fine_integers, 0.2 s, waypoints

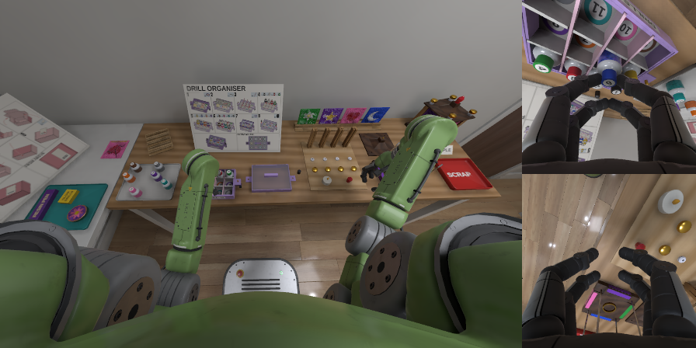R 408 -424 119, 0 0 -100, 88 48 0, 26, tips 18 -21 146, 18 21 147, -18 21 147, -18 -21 147. L 476 218 79, 43 25 -87, -50 87 0, 15, tips 18 15 146, 18 -16 146, -18 -5 142, -18 6 142. Base. Camera 101 -2 685, 53 -1 -85, -2 -100 0
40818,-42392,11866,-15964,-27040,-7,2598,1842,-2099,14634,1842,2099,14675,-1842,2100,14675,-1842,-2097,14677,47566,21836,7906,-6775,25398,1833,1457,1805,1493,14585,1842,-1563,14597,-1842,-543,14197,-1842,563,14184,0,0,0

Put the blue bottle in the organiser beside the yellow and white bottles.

40817,-42391,11863,-15967,-27045,-2,2614,1842,-2140,14713,1842,2150,14683,-1842,2150,14683,-1842,-2147,14685,47555,21792,7357,-6766,25404,1838,0,1812,-138,13789,1842,739,13499,-1842,578,13671,-1842,-577,13634,5,11,-1
